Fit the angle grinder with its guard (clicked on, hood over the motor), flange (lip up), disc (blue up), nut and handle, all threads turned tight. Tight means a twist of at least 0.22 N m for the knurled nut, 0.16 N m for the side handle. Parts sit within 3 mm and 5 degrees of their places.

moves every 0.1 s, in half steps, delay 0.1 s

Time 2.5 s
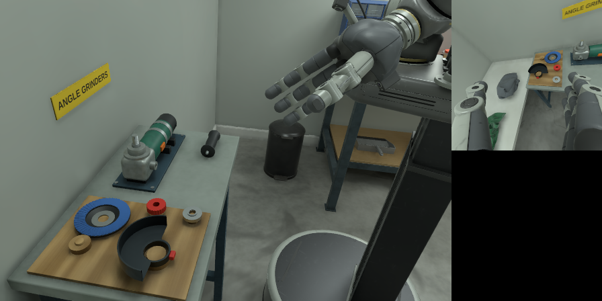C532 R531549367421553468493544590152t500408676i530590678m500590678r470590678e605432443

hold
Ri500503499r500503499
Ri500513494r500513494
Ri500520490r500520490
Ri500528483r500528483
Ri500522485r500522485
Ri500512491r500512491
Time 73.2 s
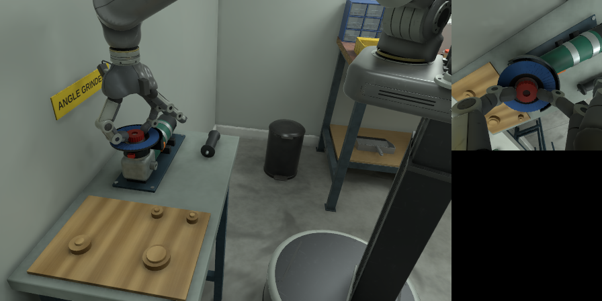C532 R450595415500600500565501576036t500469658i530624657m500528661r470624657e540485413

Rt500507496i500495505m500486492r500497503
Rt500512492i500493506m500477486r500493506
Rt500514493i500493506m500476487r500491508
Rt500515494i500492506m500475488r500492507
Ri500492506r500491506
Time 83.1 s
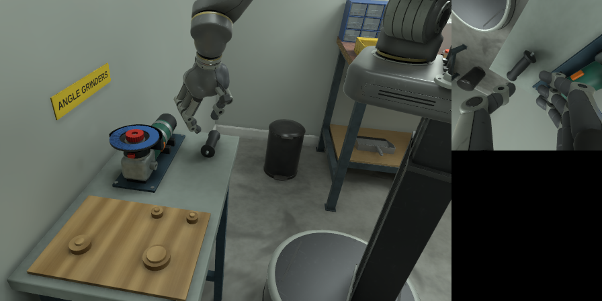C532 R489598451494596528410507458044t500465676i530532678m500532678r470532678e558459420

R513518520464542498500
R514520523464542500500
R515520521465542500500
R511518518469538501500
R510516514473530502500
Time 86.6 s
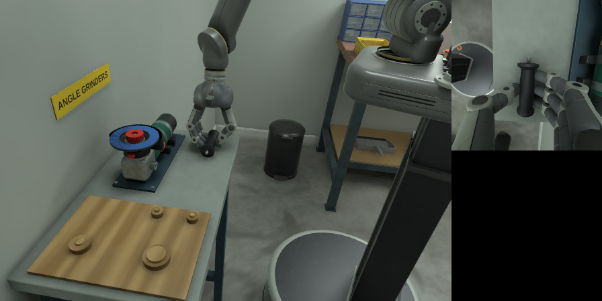C532 R494620457497598481401500515023t500476675i530523678m500523678r470522678e541465458

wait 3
R500498500
hold
R500496500
R500488500500502500500
R501478494500504502500
R498476475501518504500
R495476455503534507500
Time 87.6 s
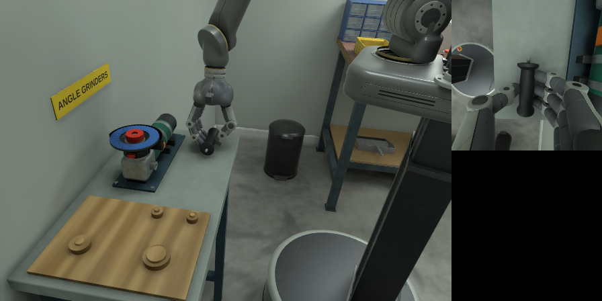C532 R493618457497598481401500516023t500476675i530523678m500523678r470522678e542463458

R494482440505544509500e526478440
R494488440506548511500e526482431
R495492444508550512500e524488427
R494494450508548512500e526496417
R493496454507544509500e527504409
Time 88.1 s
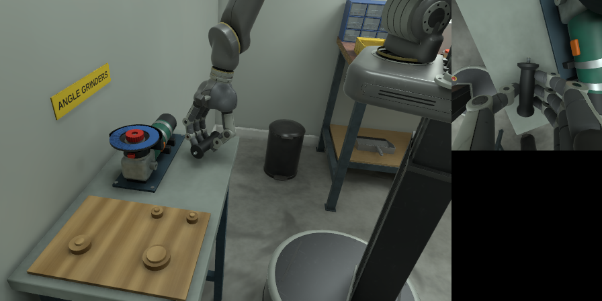C532 R491613442482598490417490555023t500476675i530523678m500523678r470522678e549458442

R495498459507540507500e530512406
R494498463507538505500e533518400
R493498466509536506500e538526395
R493498468510534504500e542534393
R493498466508534503500e546544392
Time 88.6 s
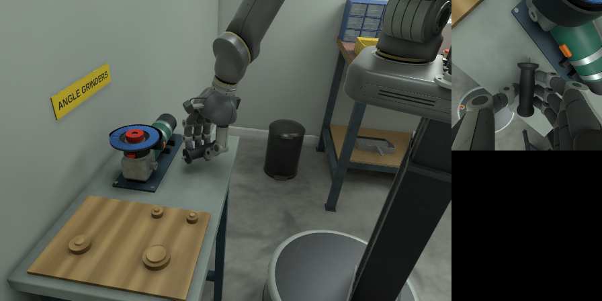C532 R489613431474596506445480581023t500476675i530523678m500523678r470522678e558462415

R492498462510538504500e553558387
R491500458512542504500e559574386
R486500453512546504500
R483500446514550502500
R479500444514548502500
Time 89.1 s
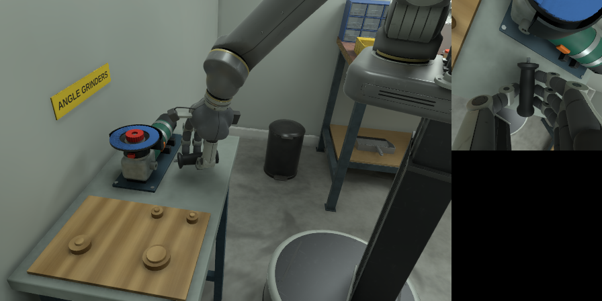C532 R487612420477594524480471594023t500476675i530523678m500523678r470522678e572480385

R476502447512542502500
R476504464508532499500
R477504482504520499500
R485502493500510500500
hold
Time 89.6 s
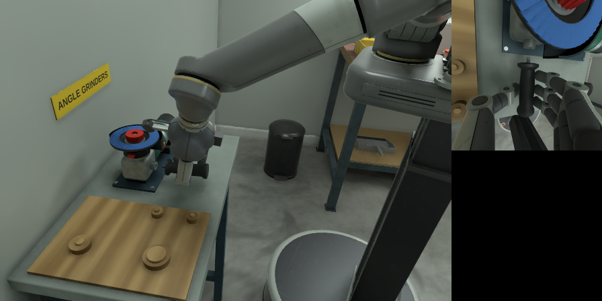C532 R481613409488591539513462592023t500476675i530523678m500523678r470522678e575503373

hold
hold
hold
R498500502500498502500
R493500503501496504500
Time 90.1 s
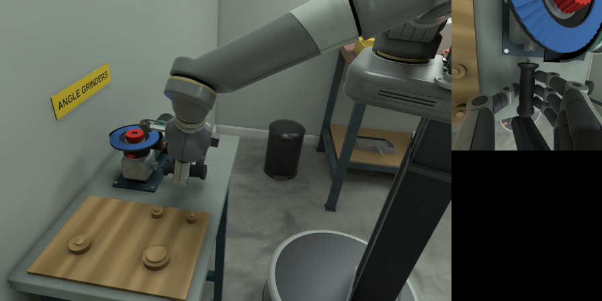C532 R480613409489591539514463592023t500476675i530523678m500523678r470522678e575503373

R491498503
R491498503
R491500503t500521492i500486495m500487496
R491500503
R492500501
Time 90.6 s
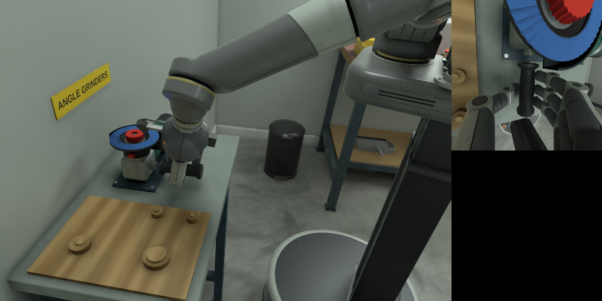C532 R478613409486591539513462592023t500476675i530523678m500523678r470522678e574504373

R492500501
R491498503
R489498502
R492498501
R494498499
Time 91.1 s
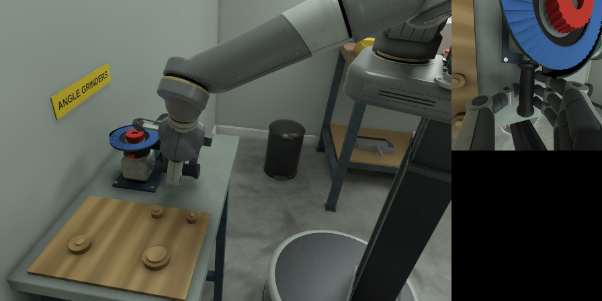C532 R476613410487591539514462592023t500476675i530522678m500522678r470522678e572504374

hold
hold
R494498501483498503500
R495496505468498507500
R495496507463500506500
R495498507463500506500
